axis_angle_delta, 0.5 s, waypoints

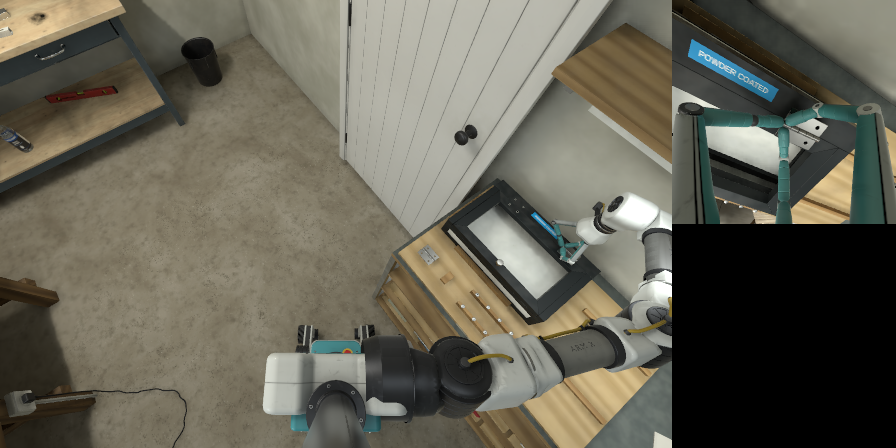R 403 -744 915, 0 0 -100, -81 -59 0, 5, tips 0 -7 167, 9 4 167, -9 5 167. Base. Camera 37 -14 1950, 40 1 -92, 1 -100 -1

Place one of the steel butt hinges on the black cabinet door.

position: 0.1 0.1 -0.9; rotation: -0.35 -0.59 0.73 0.1; gripper: 0.0; thumb: 0.0 0.0 0.0; index: -0.3 0.0 -0.1; middle: 0.3 0.0 -0.1
base: 0.0 0.0 0.0
